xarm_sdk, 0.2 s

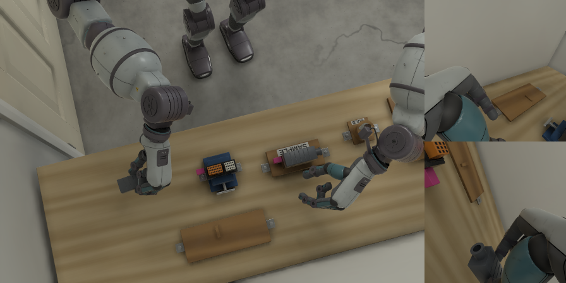R 584 -469 99, -4 -64 -76, 100 -7 0, 15, tips 21 33 153, 23 81 155, 9 56 79. L 762 -74 102, -39 -60 -70, -84 55 0, 19, tips 21 -30 153, 23 -86 155, 9 -54 93. Base. Camera 794 -353 1368, -18 8 -98, 38 93 0
right.set_servo_cartesian([583.9, -469.1, 99.4, 179.6, 40.1, 85.8])
right.set_gripper_position(110)
right.move_thumb(21.1, 32.8, 152.7)
right.move_index(22.9, 81.3, 154.8)
right.move_middle(9.0, 56.0, 78.8)
left.set_servo_cartesian([761.7, -74.1, 102.2, -179.8, -45.4, -123.2])
left.set_gripper_position(138)
left.move_thumb(20.9, -30.2, 153.3)
left.move_index(22.7, -85.5, 154.9)
left.move_middle(8.9, -54.3, 92.8)
base.move(0.0, 0.0, 0.0)

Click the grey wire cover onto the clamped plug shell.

right.set_servo_cartesian([597.2, -411.8, 111.2, 180.1, 39.5, 84.6])
right.set_gripper_position(0)
right.move_thumb(24.4, 64.0, 142.7)
right.move_index(28.0, 50.0, 143.4)
right.move_middle(9.0, 56.1, 78.8)
left.set_servo_cartesian([761.6, -73.7, 102.1, -179.8, -45.3, -123.2])
left.set_gripper_position(140)
left.move_thumb(21.1, -30.4, 153.2)
left.move_index(21.8, -84.8, 154.6)
left.move_middle(8.8, -53.9, 92.5)
